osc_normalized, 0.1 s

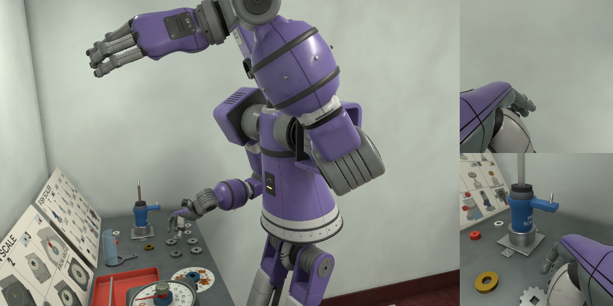R 272 -324 31, 49 1 -87, 2 -100 0, 32, tips 15 15 109, 16 79 109, 6 43 74, -10 40 66. L 508 246 676, 32 -86 -40, -93 -36 3, 96, tips 15 12 123, 21 -106 124, 4 -106 125, -13 -107 122. Base. Camera 638 832 648, -46 -85 -24, -88 48 -1

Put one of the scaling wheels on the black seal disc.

[0.000, 0.000, 0.000, 0.000, 0.000, 0.000, 0.34, 0.000, 0.000, 0.000, 0.000, 0.000, 0.000, 0.000, 0.000, 0.000, 0.000, 0.000, 0.000, 0.000, 0.000, 0.000, 0.000, 0.000, 0.000, -1.00, 0.000, 0.000, 0.000, 0.000, 0.000, 0.000, 0.000, 0.000, 0.000, 0.000, 0.000, 0.000, 0.000, 0.000, 0.000]
